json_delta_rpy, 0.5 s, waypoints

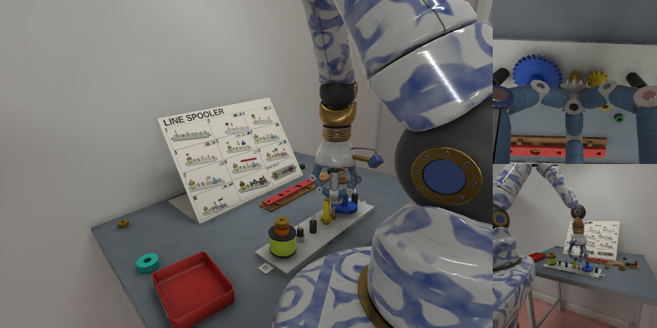R 218 -318 867, 0 -1 -100, 79 62 0, 13, tips 0 -16 132, 12 7 131, -12 6 132. Base. Camera 131 288 1185, 43 -83 -35, -90 -43 -8

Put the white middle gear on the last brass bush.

{"arm": {"position": {"x": 0.9, "y": 0.0, "z": -12.3}, "rotation": {"roll": -0.5, "pitch": 0.4, "yaw": 0.8}, "grip": 0.00, "thumb": {"thumb_x": 0.0, "thumb_y": 5.7, "thumb_z": -3.3}, "index": {"index_x": -7.0, "index_y": -5.0, "index_z": -5.0}, "middle": {"middle_x": 7.3, "middle_y": -5.3, "middle_z": -5.0}}}
